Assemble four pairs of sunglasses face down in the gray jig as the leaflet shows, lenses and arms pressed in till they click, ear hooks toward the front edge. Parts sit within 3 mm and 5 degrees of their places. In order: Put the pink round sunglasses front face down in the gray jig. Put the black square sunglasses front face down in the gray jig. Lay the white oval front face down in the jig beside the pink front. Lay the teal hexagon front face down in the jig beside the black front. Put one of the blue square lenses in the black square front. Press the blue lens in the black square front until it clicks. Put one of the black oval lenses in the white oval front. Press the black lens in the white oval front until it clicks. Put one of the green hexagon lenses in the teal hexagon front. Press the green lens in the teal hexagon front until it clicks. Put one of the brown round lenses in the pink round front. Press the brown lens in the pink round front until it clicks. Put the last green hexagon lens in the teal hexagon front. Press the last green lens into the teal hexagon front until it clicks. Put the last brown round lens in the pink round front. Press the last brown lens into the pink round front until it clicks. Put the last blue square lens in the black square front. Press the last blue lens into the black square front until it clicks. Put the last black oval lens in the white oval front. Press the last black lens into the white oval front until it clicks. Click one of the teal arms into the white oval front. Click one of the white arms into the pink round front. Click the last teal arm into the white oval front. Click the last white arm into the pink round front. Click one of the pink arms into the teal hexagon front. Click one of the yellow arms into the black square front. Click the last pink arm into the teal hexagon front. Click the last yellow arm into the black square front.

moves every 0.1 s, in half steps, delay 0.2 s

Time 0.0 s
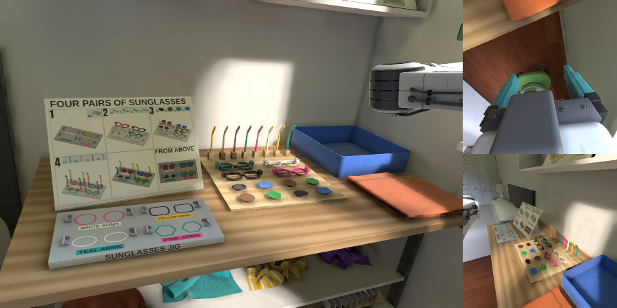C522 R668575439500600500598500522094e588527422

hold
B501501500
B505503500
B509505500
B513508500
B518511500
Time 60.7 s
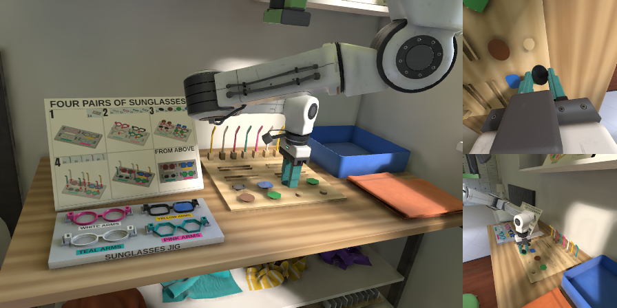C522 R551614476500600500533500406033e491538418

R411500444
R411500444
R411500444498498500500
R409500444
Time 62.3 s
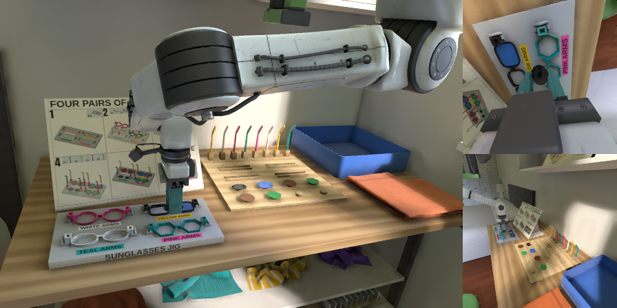C522 R472614429501600499535499406033e496520358

R413502446e504510496
R424512454e500516504
R442522465e499520508
R467524480
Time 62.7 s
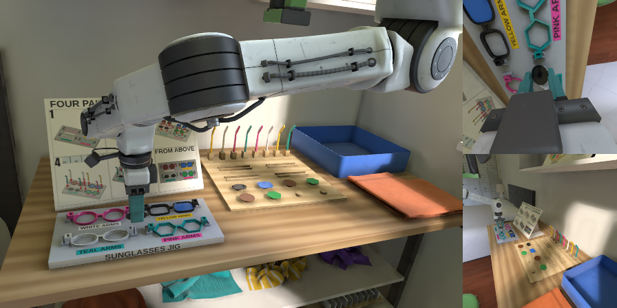C522 R453615417500600500536499407033e496522357

R491522493
R500514498
R500508500
hold
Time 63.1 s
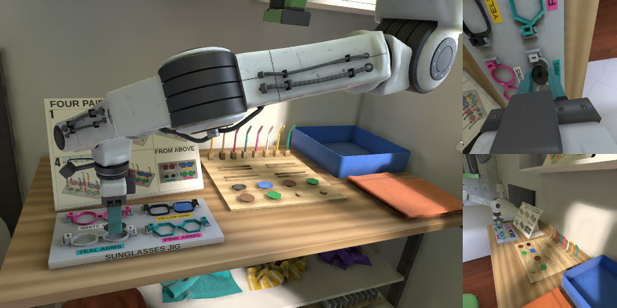C522 R447620413500600499536499407033e496526358

hold
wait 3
R502504500
R502508500502498500500
R502512500
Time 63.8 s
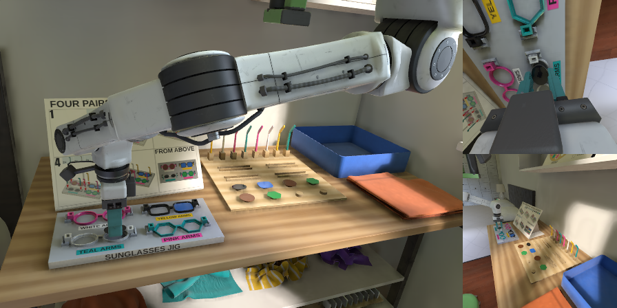C522 R447620413500600499536500407033e496526358

R500510500
R500510500
R500508500
hold
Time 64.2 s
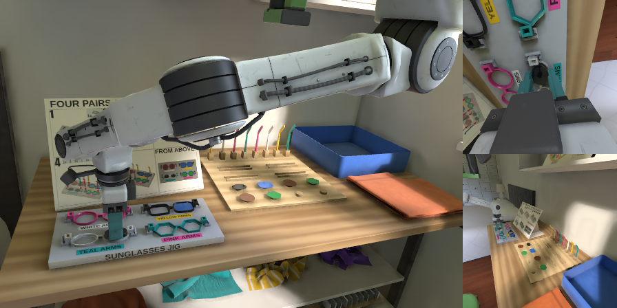C522 R447623414500600500537500407033e497528358

hold
R502500500500500500510
hold
R500500500
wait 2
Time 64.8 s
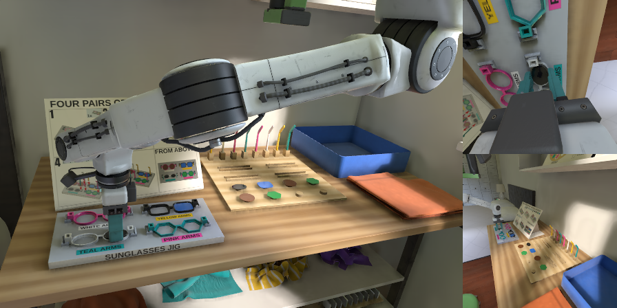C522 R447623413500600500537500407033e497528358

hold
R502498498
R507494487
R511492475
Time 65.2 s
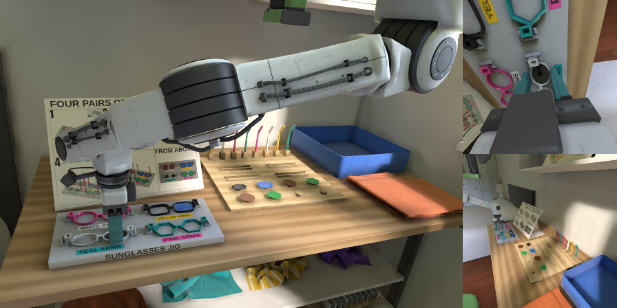C522 R447623414500600500537500407043e497528358

R511498471
R509506475
R506512485
R504512496e498500502
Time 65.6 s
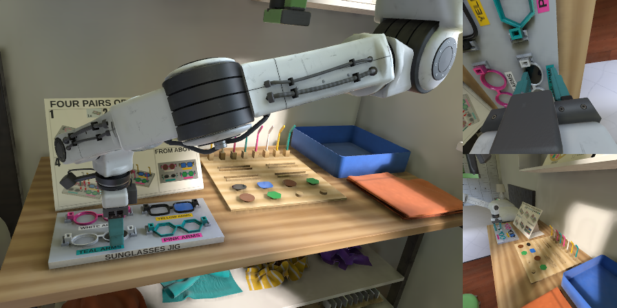C522 R449623408500600500537500407043e499528354

R502514500e497502506
R502518500
R502520500
hold
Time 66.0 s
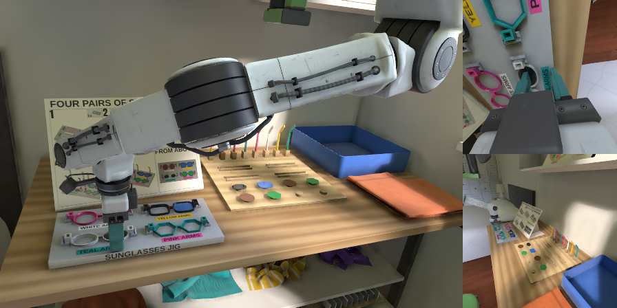C522 R449624407500600501537501407043e500527353

hold
R502498498496500498508
R504476502
R520452516498500498500
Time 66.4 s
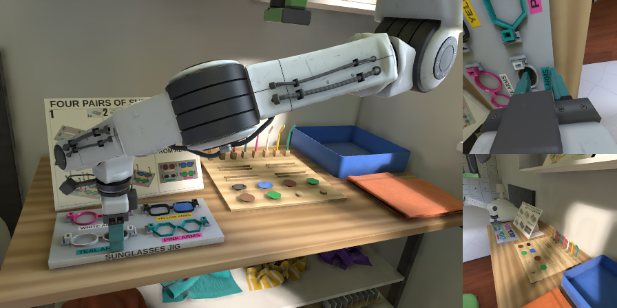C522 R449624407499600502537502407043e500528353

R542442531
R564460549e496462496
R578484561500502500500e491478509
R584498567e488490518
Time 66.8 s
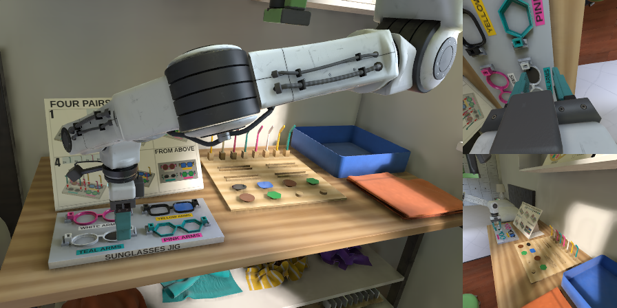C522 R456615412500600500537500407051e499520351

R586500567
R586500567
R586498567
R586500567500502498500
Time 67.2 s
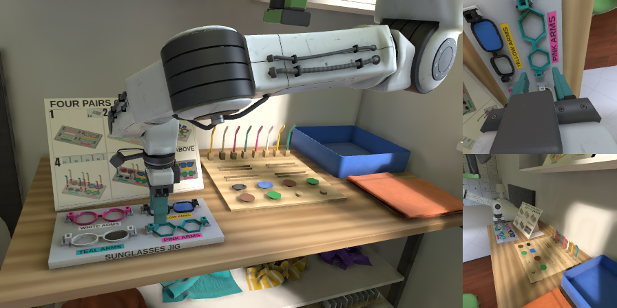C522 R474614426500600500536500407051e496519356

R586500567e476504551
R586500567500502500500e475506559
R584498567
R584498569
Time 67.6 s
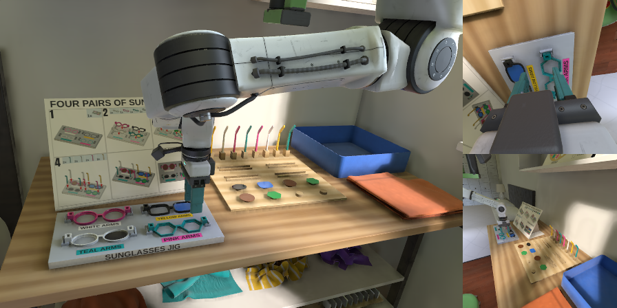C522 R493614440500600500535500406051e492521367

R584500567
R586500567500502500500
R586500567
R586500567
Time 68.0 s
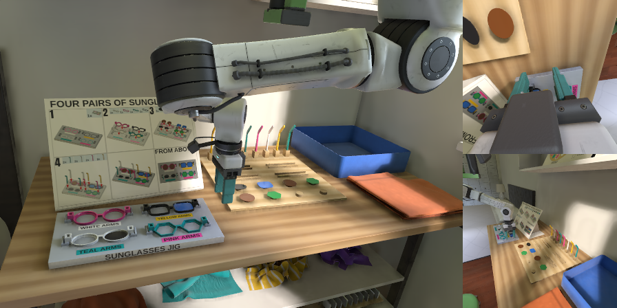C522 R512614454500600500535500406051e488526383

R586500565
R584500567500502500500
R582502565e512528603
R573512556e517526593
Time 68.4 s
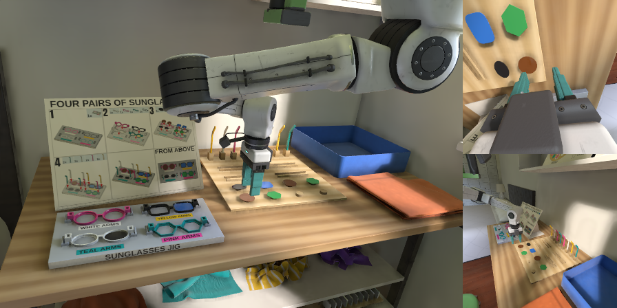C522 R531614468500600500534500406051e488533404

R560520545
R537524528
R513524511
R502516502
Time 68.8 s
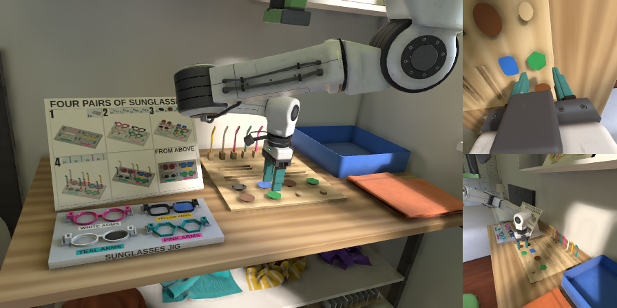C522 R546617479500600500533500406051e492539420

R500508500
hold
hold
hold
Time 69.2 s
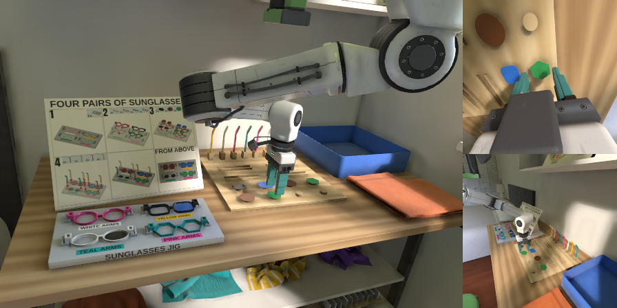C522 R546621480500600500533500406051e493541421

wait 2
R500510500
R500520500
R502522500
R502518498
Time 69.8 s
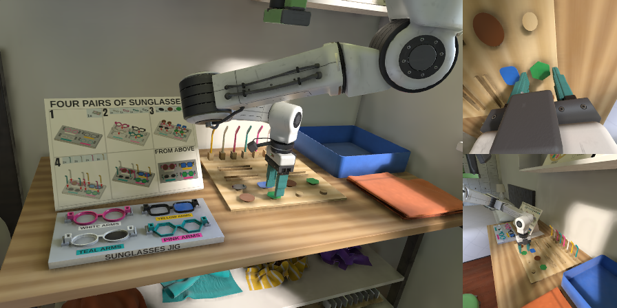C522 R546623480500600500533500406051e493542420

R502510498500500498500
R500502500
hold
hold
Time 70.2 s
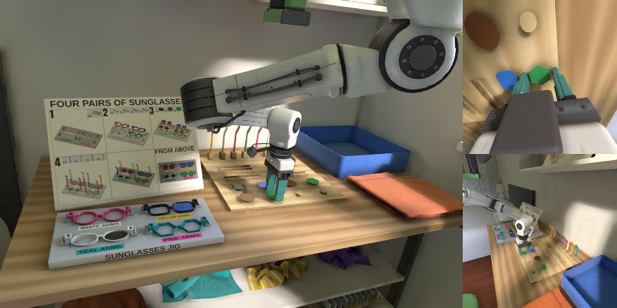C522 R546625480501600500533500406051e494543420

R500498500500500500487
hold
hold
hold
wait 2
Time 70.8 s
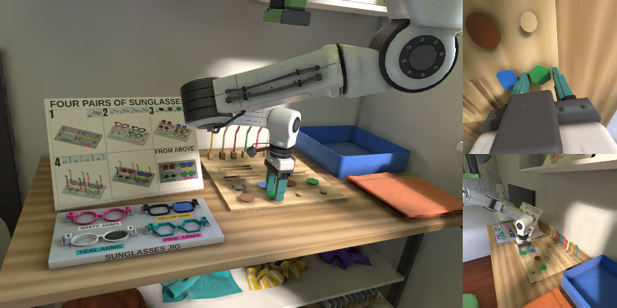C522 R546625480501600500533500406043e494543420

R500496500
R500480498
R493460495500500500495
R471450477
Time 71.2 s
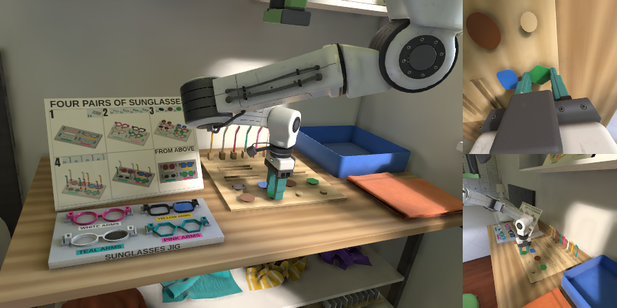C522 R546623480501600500533500406041e493542420

R447452458
R427470440
R418490433e484462397
R413498430500498500500e492462396
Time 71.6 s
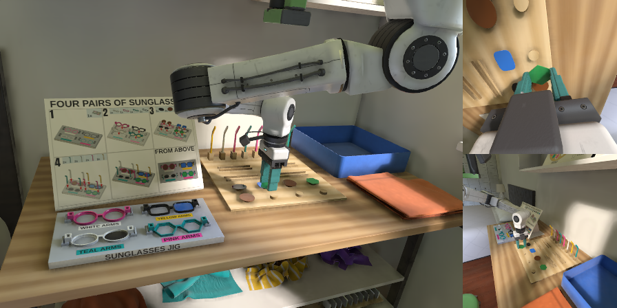C522 R536614472501600500533500406041e489534407

R413500430e498462398
R413500430
R411500430
R411500430
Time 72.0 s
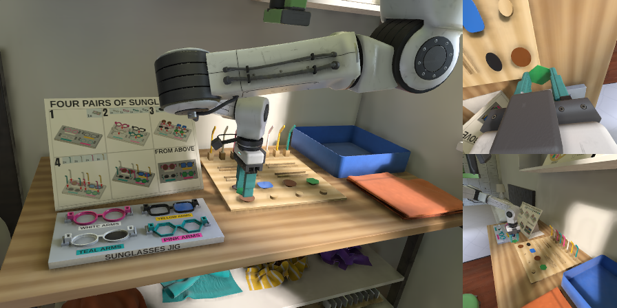C522 R517614457501600500534500406041e488527385

R413500430500498500500
R413500430
R413500430
R411500430500498502500
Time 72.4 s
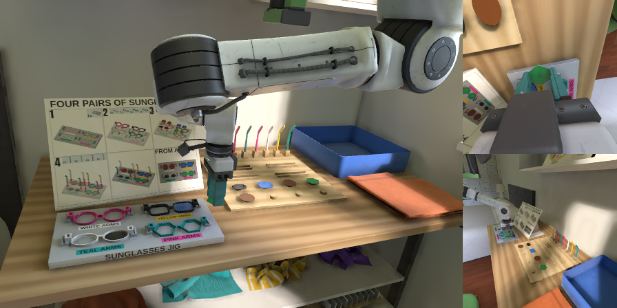C522 R497614442501600500535500406041e492521367

R414500432e521486455
R422508439e516492468
R436516449
R462522468
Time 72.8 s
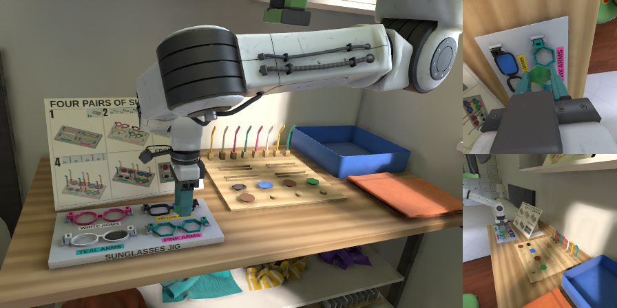C522 R479615428500600500535500406041e496519356

R486524487
R498518498
R500508500
R500502500
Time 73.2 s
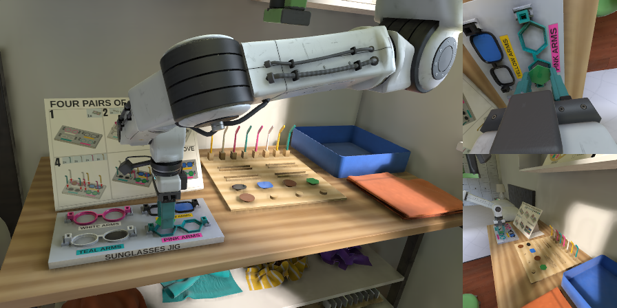C522 R473620424500600500535500406041e498522355

hold
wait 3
R502506500
R502512500498498500500
R500514500
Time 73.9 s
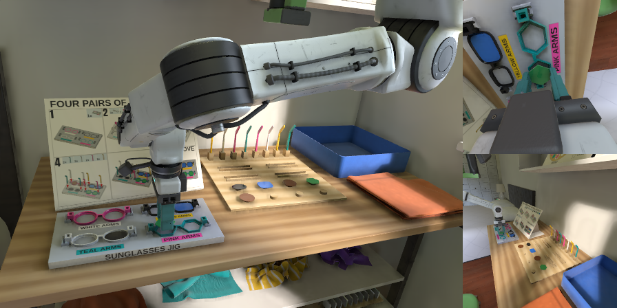C522 R473620424500600500535500406041e498522355

R500512500500500500500
R500508498
R500506498
hold
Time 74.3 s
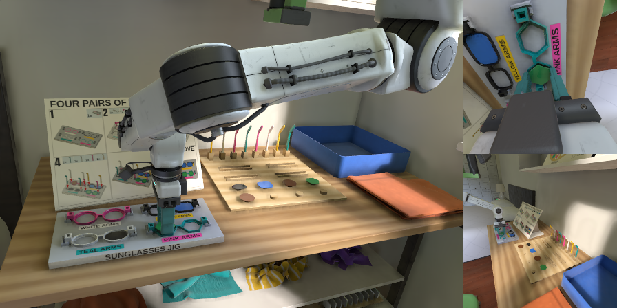C522 R474623424500600500536500407041e497524356

hold
R500500500500500500510
hold
hold
hold
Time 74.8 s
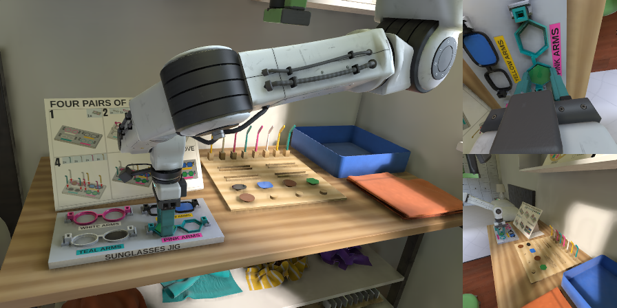C522 R473623423500600500536500407041e498524356

hold
hold
R502500498
R507496487
R511492475
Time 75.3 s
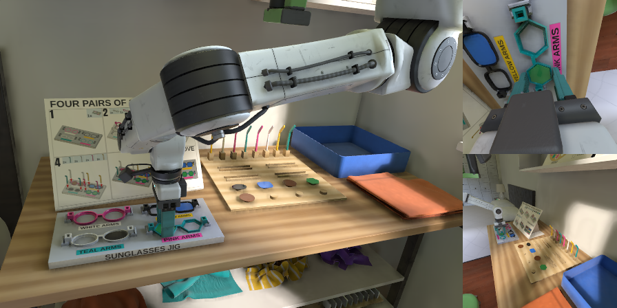C522 R473624423500600500536500407051e498525356

R512496466
R513504470
R508512481
R503514494
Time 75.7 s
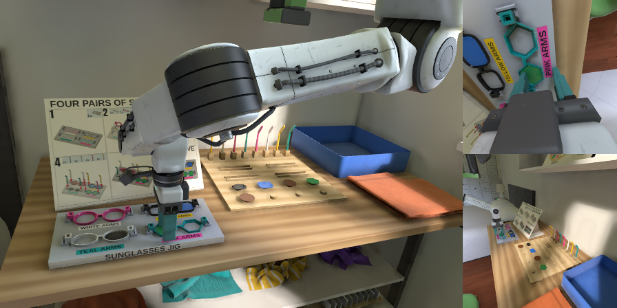C522 R476623417500600500536500407051e501523350

R502516498
R502520498
R502520498
hold
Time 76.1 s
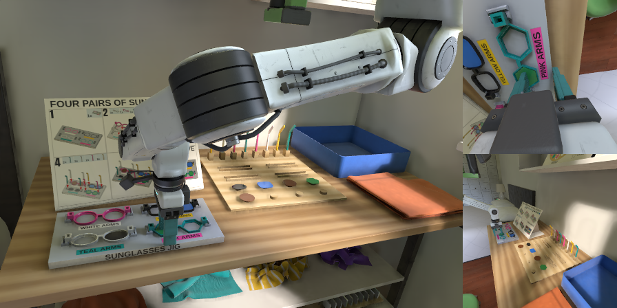C522 R476624417499600501536501407051e502524349

hold
R502498498496500498505e491492511
R504476502
R516452518496500498500
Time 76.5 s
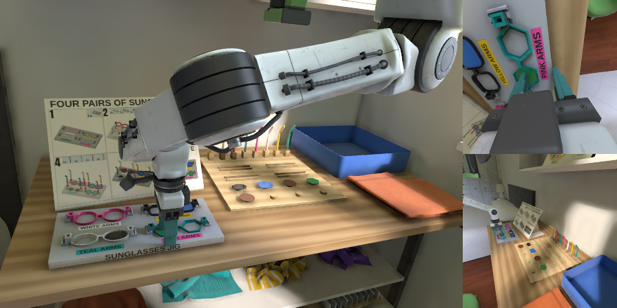C522 R476624416499600501536502407051e502524349

R533442540
R552460562
R565484575500502500500
R570498582e467508560
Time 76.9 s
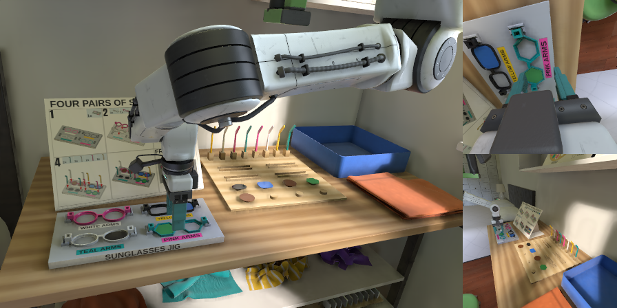C522 R483614424500600500536500407056e498518353

R570500584
R570500582500502498500
R570500582
R570498584500502500500
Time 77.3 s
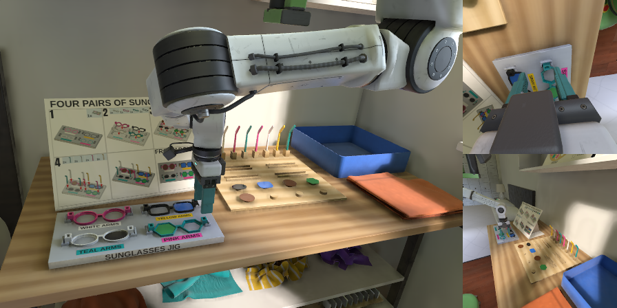C522 R499614442500600500535500406056e492521367

R572500584
R570500582
R568502581e489522600
R559512572500502500500
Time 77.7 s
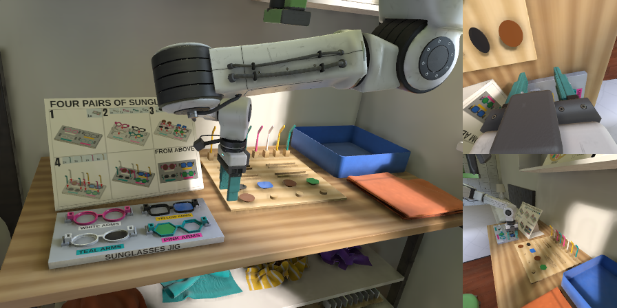C522 R514614460500600500534500406056e488527387

R549522559
R530524535
R512522513
R500516502
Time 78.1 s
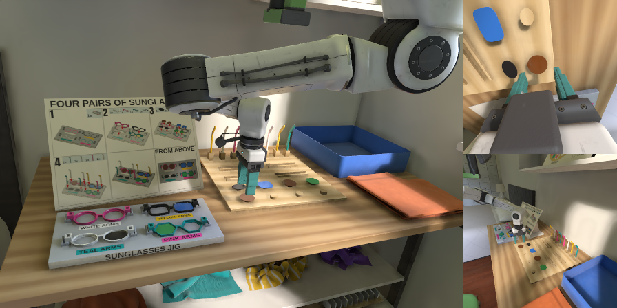C522 R525618472500600499533499406056e488533403

R502508500
hold
R500500500
hold
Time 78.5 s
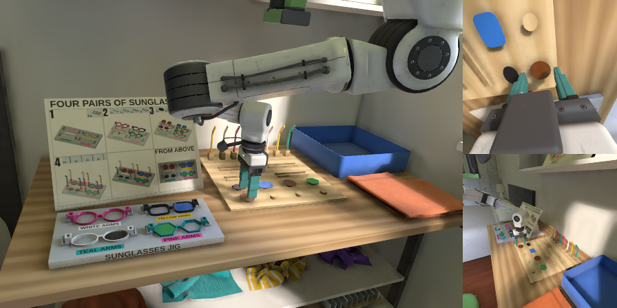C522 R525620473500600500533500406056e489534404

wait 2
R500510498
R500520498
R500522500
R500518502502500502500
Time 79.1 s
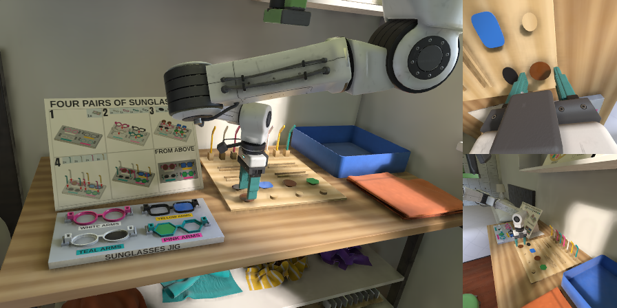C522 R525623472500600500533499406056e489536404

R500510500
hold
R500500500
hold
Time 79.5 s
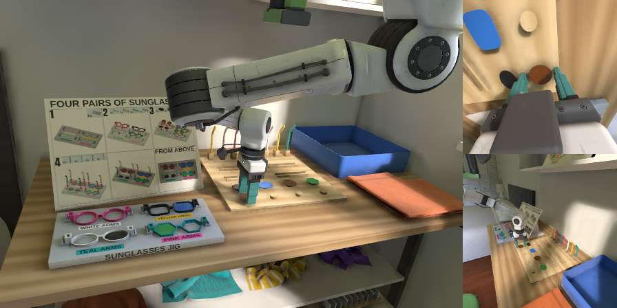C522 R525625472500600501533501406056e489537404

R500500500500500500487
hold
hold
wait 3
R500496500
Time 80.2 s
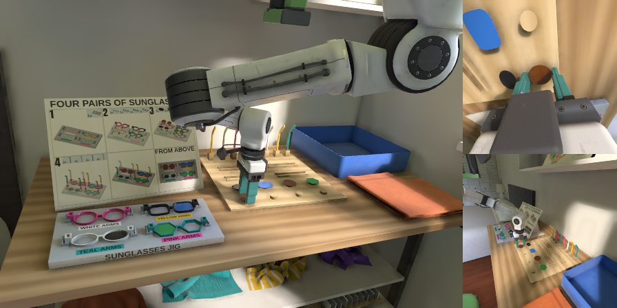C522 R525625472500600500533501406046e489537404

R500478500500500500495
R496460496
R472450485
R442452472
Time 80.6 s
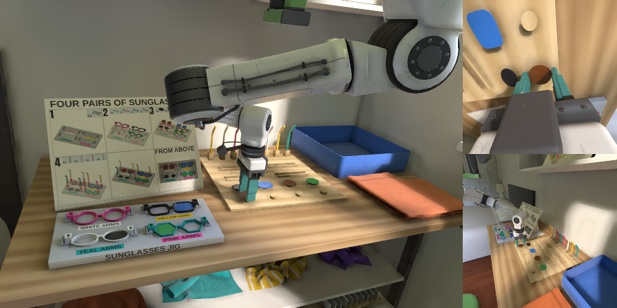C522 R525621472499600501533501406046e489535403

R419468463
R407488458e499468436
R402498455500498500500
R402500455
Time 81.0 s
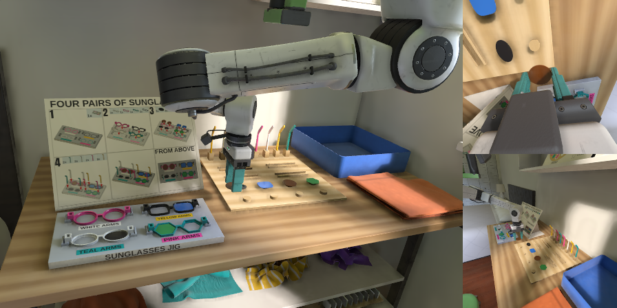C522 R508614465500600501533501406046e487527390

R402500455
R402500455
R402500455e508492465
R402500455500498500500e507490471
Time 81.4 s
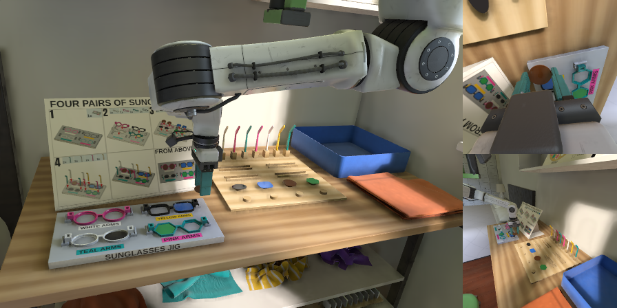C522 R487614456500600501534501406046e489525379

R400500455
R400500455
R402500455
R402500455500498502500e502506498
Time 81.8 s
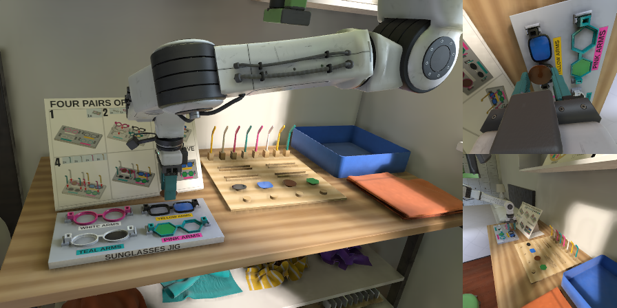C522 R465614447501600500534500406046e490524374

R402500455e499504506
R402498457e496510517
R402498457e495514525
R404502457e494514533
